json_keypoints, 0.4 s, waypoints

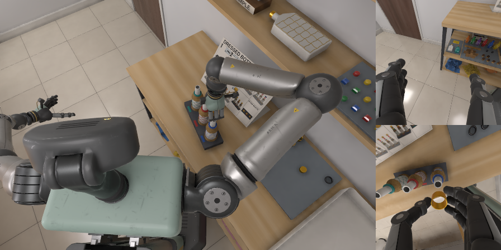R 444 -242 303, -1 1 -100, -95 -30 1, 28, tips 0 -22 144, 23 19 146, 0 23 147, -23 19 146. L 565 576 92, 69 -46 -56, -58 -81 -6, 126, tips 0 76 145, 23 -74 146, 0 -73 147, -23 -74 147. Base. Camera -25 -183 1155, 43 5 -90, 5 -100 -3
{"right": {"points": [445.5, -242.9, 423.4, 467.2, -235.0, 303.3, 421.7, -249.3, 303.6], "thumb": [0.0, -22.0, 144.4], "index": [23.0, 18.9, 145.9], "middle": [0.0, 23.4, 146.6], "ring": [-23.0, 19.3, 146.0]}, "left": {"points": [482.4, 631.2, 159.4, 522.6, 517.3, 87.6, 607.7, 635.7, 96.1], "thumb": [0.0, 75.5, 145.1], "index": [23.0, -73.9, 146.5], "middle": [0.0, -73.3, 147.0], "ring": [-23.0, -74.5, 146.5]}, "base": [0.0, 0.0, 0.000]}

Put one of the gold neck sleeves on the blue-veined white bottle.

{"right": {"points": [452.5, -251.9, 371.2, 464.7, -249.9, 250.7, 433.1, -259.8, 251.9], "thumb": [0.0, -18.0, 143.3], "index": [23.0, 19.5, 146.0], "middle": [0.0, 16.5, 144.7], "ring": [-23.0, 19.2, 146.0]}, "left": {"points": [482.4, 631.3, 159.3, 522.6, 517.5, 87.4, 607.8, 635.8, 96.1], "thumb": [0.0, 75.5, 145.3], "index": [23.0, -73.9, 146.8], "middle": [0.0, -73.3, 147.2], "ring": [-23.0, -74.1, 146.7]}}
